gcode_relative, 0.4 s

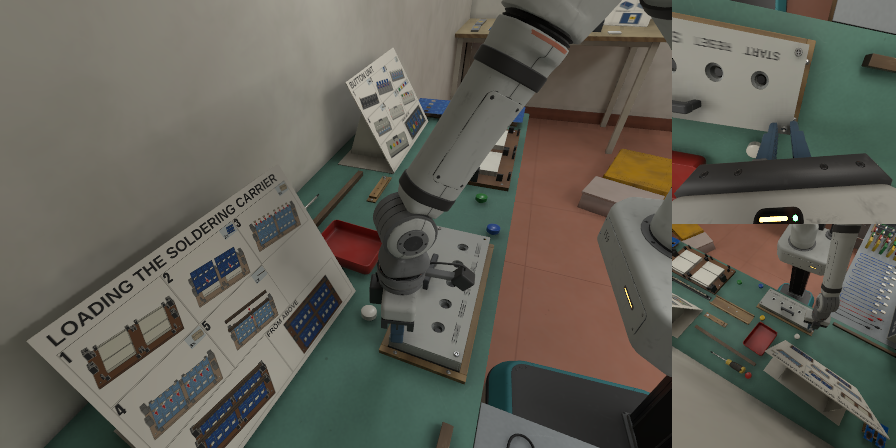R 509 236 850, 0 0 -100, -14 99 0, 17. Base. Camera 451 613 1370, 30 -73 -61, -94 -33 -6

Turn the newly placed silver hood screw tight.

G91 G1 X0.3 Y-0.2 Z0.6 A-0.1 B0.0 C5.4 S0.0
